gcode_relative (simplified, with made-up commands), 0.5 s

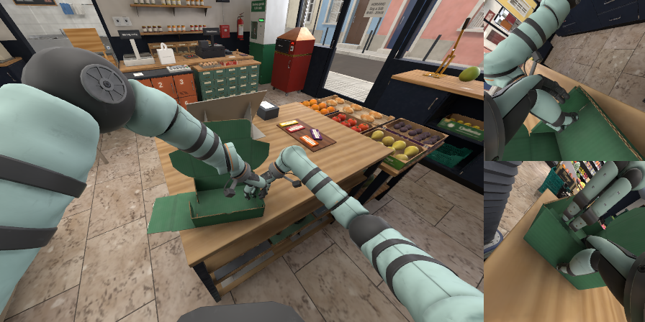R 506 -101 886, 0 5 -100, -12 99 5, 6, tips 13 39 104, 18 58 105, 3 58 103. L 450 -73 953, 0 4 -100, -13 99 4, 29, tips 13 -18 104, 17 -59 105, 3 -59 105. Base. Camera 124 -6 1418, 74 -5 -67, -6 -100 0

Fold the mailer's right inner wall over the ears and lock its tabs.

T1 G91 G1 X-0.3 Y0.3 Z0.2 A0.0 B0.0 C0.0 S0.0
T2 G91 G1 X0.2 Y0.3 Z-9.5 A0.0 B0.2 C0.1 S32.9
T2 M100 (index) -0.5 -2.4 0.3
T2 M100 (middle) 0.1 -0.9 0.2
